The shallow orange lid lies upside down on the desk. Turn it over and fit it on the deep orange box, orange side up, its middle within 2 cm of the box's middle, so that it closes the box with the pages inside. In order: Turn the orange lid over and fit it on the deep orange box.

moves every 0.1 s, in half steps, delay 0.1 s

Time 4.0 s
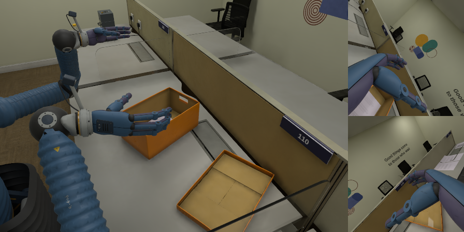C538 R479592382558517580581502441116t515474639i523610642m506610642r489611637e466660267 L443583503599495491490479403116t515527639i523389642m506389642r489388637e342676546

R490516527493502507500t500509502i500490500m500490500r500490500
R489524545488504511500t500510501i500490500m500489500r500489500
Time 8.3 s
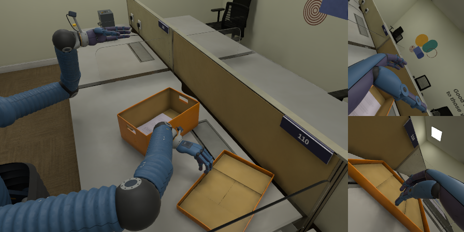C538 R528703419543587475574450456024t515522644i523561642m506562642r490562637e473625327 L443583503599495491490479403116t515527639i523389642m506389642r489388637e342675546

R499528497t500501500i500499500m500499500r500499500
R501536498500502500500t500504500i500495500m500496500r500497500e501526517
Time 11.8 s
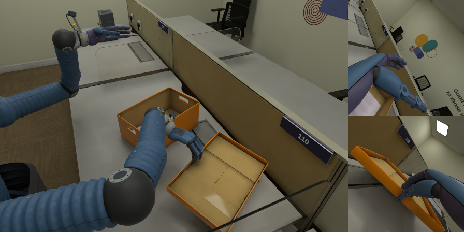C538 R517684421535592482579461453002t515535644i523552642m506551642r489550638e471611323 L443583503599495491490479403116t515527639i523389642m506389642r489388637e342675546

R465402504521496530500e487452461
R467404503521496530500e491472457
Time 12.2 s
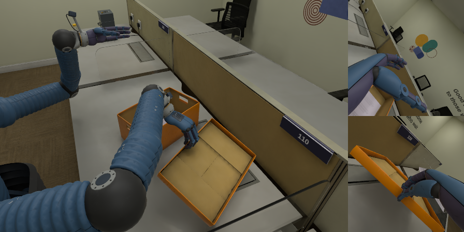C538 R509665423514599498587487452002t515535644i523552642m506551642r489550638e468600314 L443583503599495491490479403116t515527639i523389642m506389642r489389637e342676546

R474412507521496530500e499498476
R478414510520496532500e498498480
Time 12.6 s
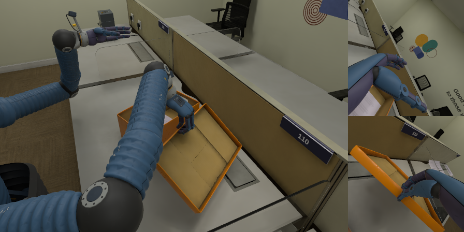C538 R502647426490599513588515455001t515535644i523552642m506551642r489550638e467598307 L443583503599495491490479403116t515527639i523389642m506389642r489389637e342676546

R485424512521496530500e503508499
R487428513520496532500e503508507
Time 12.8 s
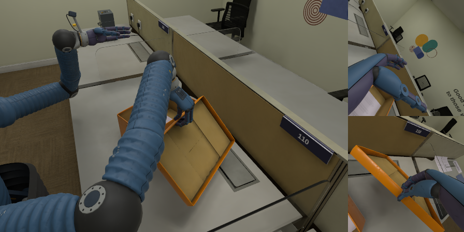C538 R500639428479595521586528458001t515535644i523552642m506551642r489550638e467598306 L443583503599495491490479403116t515527639i523389642m506389642r489388637e342676546

R489432514520498532500e504510512
R490434515520498532500m500496498r501495498e505512515
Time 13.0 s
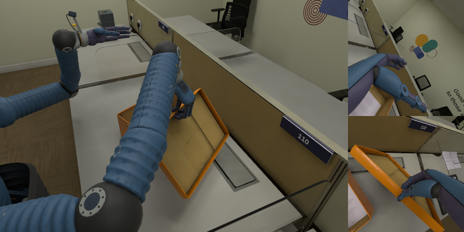C538 R498631430467590528582542461001t515535644i523552642m506551641r489550638e467598306 L443584503599495491490479403116t515527639i523389642m506389642r489389637e342676546

R494438517520498532500
R496442518520498532500
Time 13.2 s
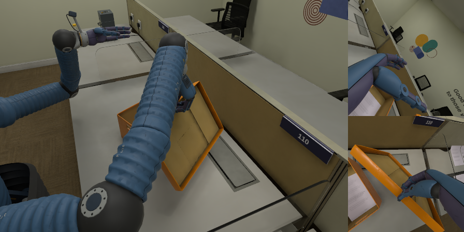C538 R496624433457583534577554465001t515535644i523551642m506551641r490550638e467599306 L443583503599495491490479403116t515527639i523389642m506389642r489388637e342676546

R496446518520498532500
R497446520520498532500
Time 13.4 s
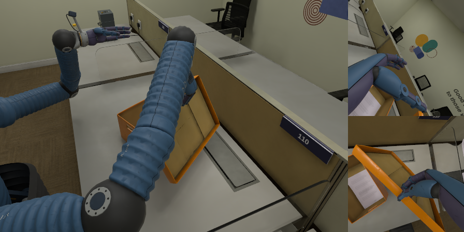C538 R495618436447575540570565471000t515536644i523551642m506550641r490549637e468601309 L443584504599495491490479403116t515527639i523389642m506389642r489389637e342676546

R499450521520498532500
R500456523520500532500
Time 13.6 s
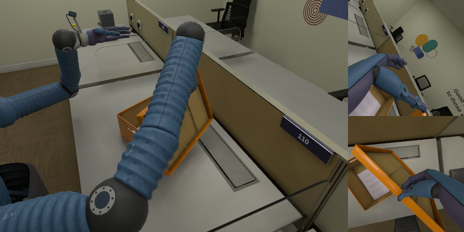C538 R495612438438565545562575476000t515536644i523551642m506550641r490549637e469602311 L443583503599495491490479403116t515527639i523389642m506389642r489389637e342676546

R501460524520500532500e507524535
R503464525520500532500e507528538
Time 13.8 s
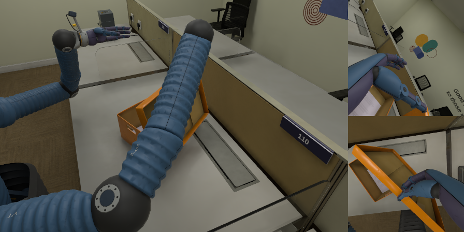C538 R495607441431553549552583482000t515536644i523551642m506550641r490549637e470605314 L443583503599495491490479403116t515527639i523389642m506389642r489388637e342676546

R506466525520500532500e508530540
R506472525519502533500e507536538
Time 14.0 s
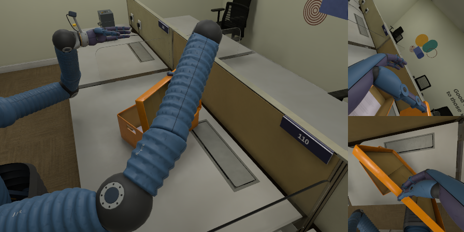C538 R495603445425541552542590489000t515536644i523551642m506550641r490548637e470607317 L443583504599495491490479403116t515527639i523389642m506389642r489388637e342676546

R505478526519502533500e507540538
R506484528522502533500
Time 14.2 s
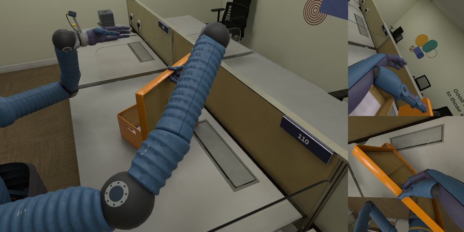C538 R495600448422528555530595495000t515536644i523551642m506550641r490548637e471610321 L443584503599495491490479403116t515527639i523389642m506389642r489389637e342675546

R508482529522502533500
R510496530520504532500
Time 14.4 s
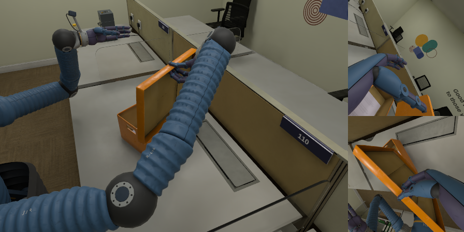C538 R496597452419514558519598503000t515536644i523551642m506550641r490548637e472614324 L443583503599495491490479403116t515527639i523389642m506389642r489389637e341675546

R509500531520504532500
R507504530522504533500
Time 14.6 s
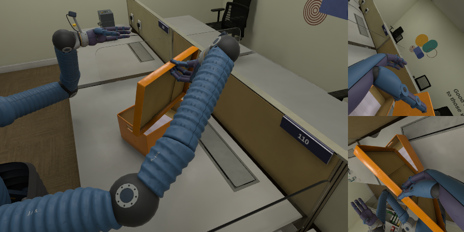C538 R497596456420500559507599509000t515536644i523551642m506550641r490548637e472619327 L443584504599495491490479403116t515527639i523389642m506389642r489388637e341675546

R507512530523506531500
R508518529523506531500
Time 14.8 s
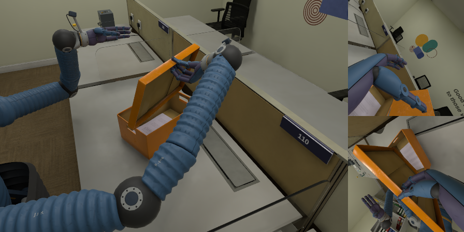C538 R498597460421486560495598517000t515536644i523551642m506550641r490548637e473625329 L443584504599495491490479403116t515527639i523389642m506389642r489388637e341675546

R508526529523506531500e502592527
R507534530523508531500e499610532
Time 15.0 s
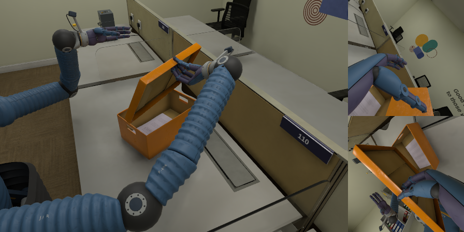C538 R500598463425472560485596525000t515536644i523551642m506550641r490548637e474633331 L443583503599495491490479403116t515527639i523389642m506389642r489388637e341675546

R506546532523508531500e493620534
R503546530524508529500e486614529
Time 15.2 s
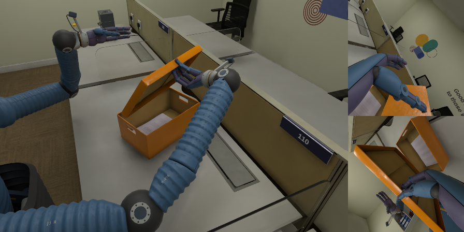C538 R501603467431459559476591534000t515536644i523551642m506550641r490548637e474644333 L443584504599495491490479403116t515527639i523389642m506389642r489388637e342676546

R499562525525508528500e480622525
R497570524527508529500e470632533
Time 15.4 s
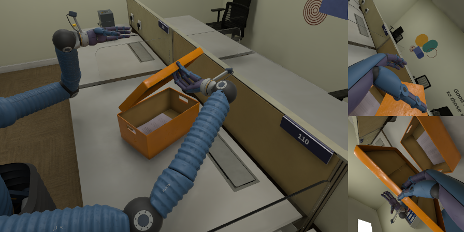C538 R502608470437447557468585542000t515536644i523552642m506550641r490548637e473656336 L443584504599495491490479403116t515527639i523389642m506389642r489388637e343676546

R497578524527508529500e463632533
R496582521526508526500e460620530
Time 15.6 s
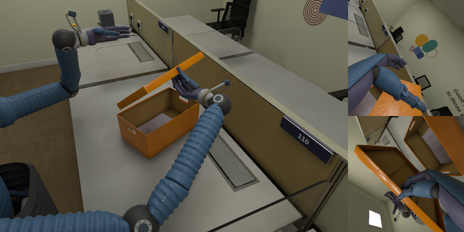C538 R502616473445436553461576551000t515536644i523552642m506550641r490548637e470670338 L443583503599495491490479403116t515527639i523389642m506389642r489388637e342675546

R495574516522508521500e462600523
R491558511517506518500e465578523
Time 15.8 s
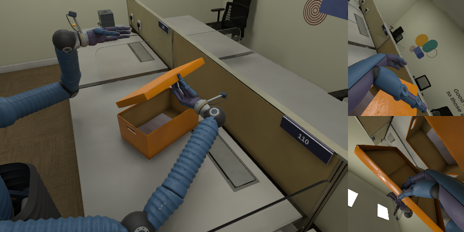C538 R502625475452427549456568559000t515536644i523552642m506550641r490548637e466683341 L443584504599495491490479403116t515527639i523389642m506389642r489388637e342676546

R491540506513504513500e473554521
R496526502509502508500e481534516
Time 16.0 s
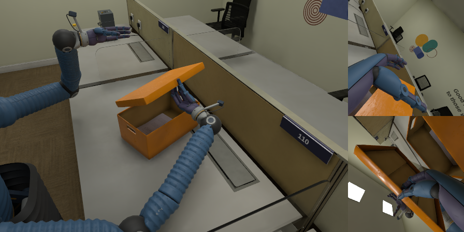C538 R502630476458422546454562563000t515536644i523552642m506550641r490548637e463692342 L443583503599495491490479403116t515527639i523389642m506389642r489388637e343676546

R497512501r500498499e489516514
R498502499503500502500e494504510
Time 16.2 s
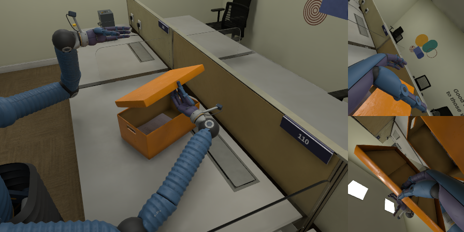C538 R502633477460420544453559565000t515536644i523552642m506550641r490548637e460696343 L443584503599495491490479403116t515527639i523389642m506389642r489389637e343676546

Re497500508
hold
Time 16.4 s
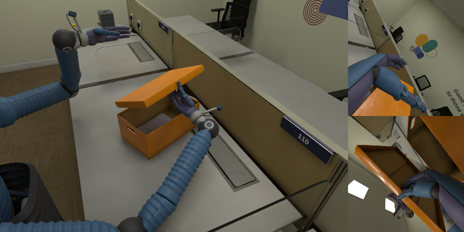C538 R502633477460419543453559566000t515536644i523552642m506550641r490548637e460696343 L443583504599495491490479403116t515527639i523389642m506389642r489389637e343676546

hold
R497496498500500500500
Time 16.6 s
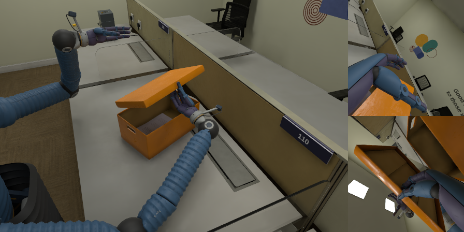C538 R502633477460419543453559566000t515536644i523552642m506550641r490549637e460696343 L443584503599495491490479403116t515527639i523389642m506389642r489388637e343676546

R494500499497502501500
R491506499494502499500m499496497
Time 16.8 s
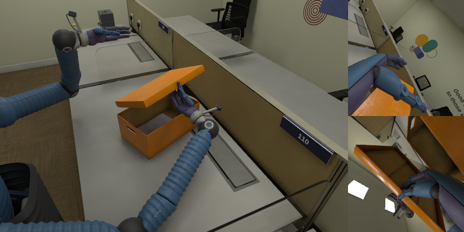C538 R501634477460420544453559565000t515536644i523552642m506550641r490549637e461696343 L443583504599495491490479403116t515527639i523389642m506389642r489388637e343676546

R490510501492504495500
R489510503490504494500
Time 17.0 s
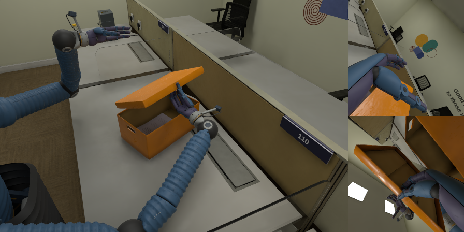C538 R500635477459422547454562564000t515536644i523552642m506550641r490549637e461697342 L443584503599495491490479403116t515527639i523389642m506389642r489388637e343676546

R489510503489504495500
R490506501490504496500
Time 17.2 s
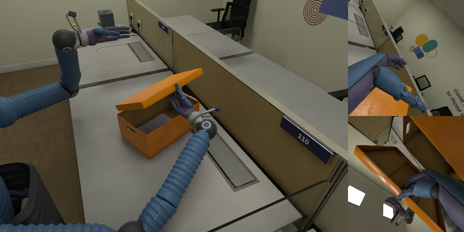C538 R499637478458425551457566562000t515536644i523552642m505550640r490549637e461696340 L443583503599495491490479403116t515527639i523389642m506389642r489389637e343676546

R493502500
R497498498498500499500
